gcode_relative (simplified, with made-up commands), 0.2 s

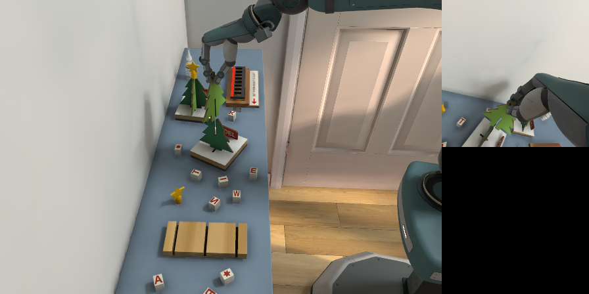R 620 10 232, 17 16 -97, 96 -24 13, 0, tips 15 38 124, 22 52 125, 6 51 125. Base. Camera 428 679 660, 19 -71 -67, -97 -25 -1

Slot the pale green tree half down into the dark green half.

G91 G1 X0.1 Y0.4 Z-3.3
